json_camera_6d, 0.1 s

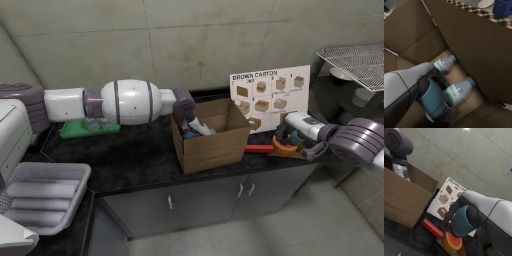R 319 40 652, -4 48 88, -16 -87 47, 0, tips 20 52 152, 31 66 154, 6 65 154. L 1 88 829, -33 72 61, -91 -6 -42, 63, tips 21 -16 153, 30 -100 155, 5 -99 154. Base. Head 20 46. Camera 703, 0 -70 -72
{"right": {"position": [0.319, 0.040, 0.652], "rotation": [-0.987, 0.121, -0.110, -0.159, -0.870, 0.467], "gripper": 0.000, "thumb": [0.020, 0.052, 0.152], "index": [0.031, 0.066, 0.154], "middle": [0.006, 0.065, 0.154]}, "left": {"position": [0.001, 0.088, 0.829], "rotation": [0.263, 0.691, -0.674, -0.907, -0.061, -0.416], "gripper": 0.063, "thumb": [0.021, -0.016, 0.153], "index": [0.030, -0.100, 0.155], "middle": [0.005, -0.099, 0.154]}, "base": [0.000, 0.000, 0.000], "head": [0.358, 0.799]}

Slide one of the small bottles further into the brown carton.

{"right": {"position": [0.319, 0.040, 0.652], "rotation": [-0.987, 0.121, -0.110, -0.159, -0.870, 0.467], "gripper": 0.000, "thumb": [0.021, 0.054, 0.152], "index": [0.030, 0.063, 0.154], "middle": [0.006, 0.065, 0.154]}, "left": {"position": [0.001, 0.074, 0.814], "rotation": [0.263, 0.691, -0.674, -0.907, -0.061, -0.416], "gripper": 0.063, "thumb": [0.021, -0.017, 0.153], "index": [0.030, -0.099, 0.155], "middle": [0.005, -0.099, 0.154]}, "base": [0.000, 0.000, 0.000], "head": [0.357, 0.799]}
